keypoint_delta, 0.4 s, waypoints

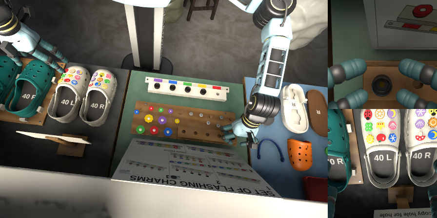R -353 470 328, 0 100 0, 99 0 -15, 112, tips 19 -66 131, 19 66 131, -19 66 131, -19 -66 131. L 323 663 118, -3 94 -33, -99 1 11, 29, tips 19 23 109, 19 -22 109, -19 -23 109, -19 23 109. Base. Camera 710, 6 93 35, 100 -6 0

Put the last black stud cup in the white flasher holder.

R500500500 L500516500505500499496500500t500499500i500500500m500500500r500500500 B500500500
